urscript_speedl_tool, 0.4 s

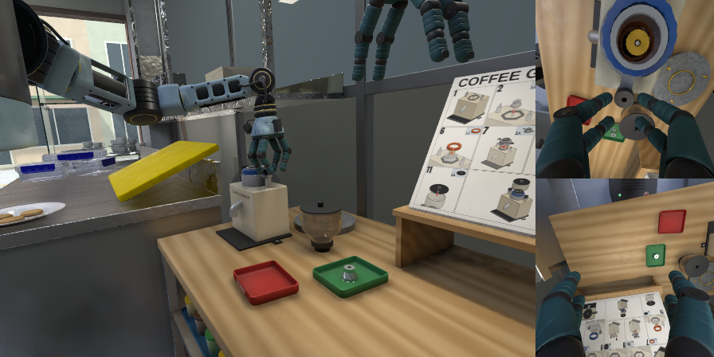R 175 -65 400, 0 100 0, -36 0 93, 112, tips 19 -66 131, 19 66 131, -19 66 131, -19 -66 131. L 3 118 794, 5 100 -6, 74 0 67, 31, tips 19 24 131, 19 -24 131, -19 -22 131, -19 22 131. Base. Camera 324, -1 18 98, 100 6 0

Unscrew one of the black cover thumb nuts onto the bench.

speedl(in_tool([0.000, 0.000, 0.000, 0.00, 0.00, 0.00]), a=5) # right
rq_move(0) # right
set_thumb([0.000, 0.000, 0.000]) # right
set_index([0.000, 0.000, 0.000]) # right
set_middle([0.000, 0.000, 0.000]) # right
set_ring([0.000, 0.000, 0.000]) # right
speedl(in_tool([0.013, -0.033, 0.000, 0.17, 0.00, 2.02]), a=5) # left
rq_move(184) # left
set_thumb([0.000, 0.000, 0.000]) # left
set_index([0.000, 0.000, 0.000]) # left
set_middle([0.000, 0.000, 0.000]) # left
set_ring([0.000, 0.000, 0.000]) # left
set_base([0.000, 0.000, 0.000])
